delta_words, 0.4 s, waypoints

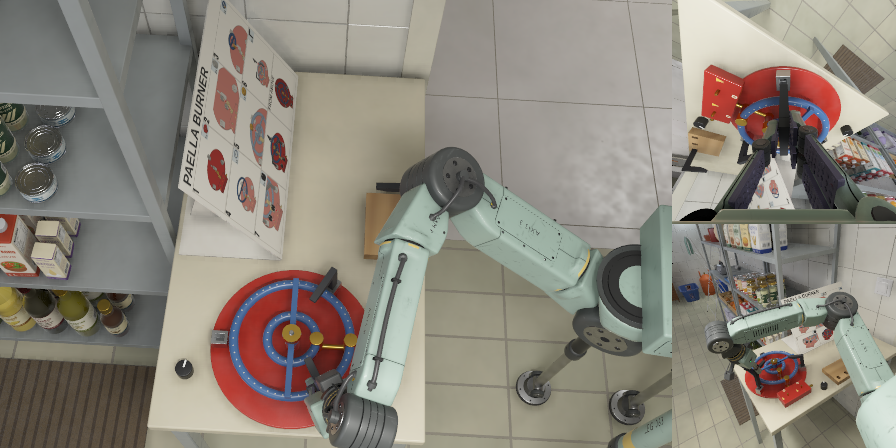R 10 1191 299, -20 89 41, -89 1 -45, 12. Camera 1323, 2 90 44, 100 -3 0

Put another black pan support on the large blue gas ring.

R down 5 away 1 tipaway 0 close 12
